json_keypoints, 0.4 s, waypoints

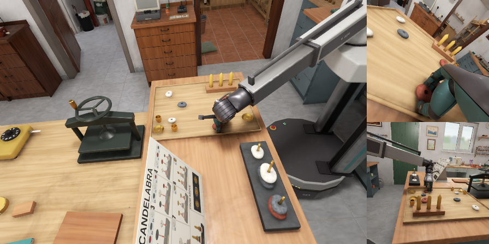R 634 354 819, 0 0 -100, 3 -100 0, 35, tips 15 20 122, 24 70 123, 6 69 122, -9 31 77, -18 32 69. Base. Camera 633 1006 1532, 17 -67 -72, -98 -15 -9
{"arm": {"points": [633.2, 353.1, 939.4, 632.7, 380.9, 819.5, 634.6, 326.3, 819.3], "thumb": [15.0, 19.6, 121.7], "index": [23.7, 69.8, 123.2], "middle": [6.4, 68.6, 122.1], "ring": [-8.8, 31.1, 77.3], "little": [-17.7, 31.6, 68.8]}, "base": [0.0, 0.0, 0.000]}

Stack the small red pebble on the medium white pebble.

{"arm": {"points": [632.8, 354.6, 955.9, 632.6, 373.7, 835.9, 633.9, 335.8, 835.9], "thumb": [17.9, 46.2, 113.5], "index": [21.7, 54.5, 120.1], "middle": [5.2, 56.0, 118.1], "ring": [-8.3, 29.8, 71.7], "little": [-15.7, 29.9, 61.8]}, "base": [0.0, -0.2, 0.000]}
